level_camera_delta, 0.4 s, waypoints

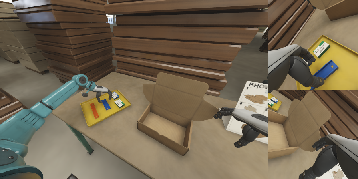R 355 325 185, 5 98 19, -4 -19 98, 88, tips 15 -4 125, 21 98 125, 4 99 125. L -216 458 489, 0 100 0, -85 0 -53, 55, tips 15 -12 125, 21 -82 125, 4 -82 125. Base. Head 24 37. Camera 1337, 0 59 80, 100 0 0

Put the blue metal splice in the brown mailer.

R500500500500500500501t500500500m500500500 L494518503500499500501t500500500i500500500m500500500 B500500500
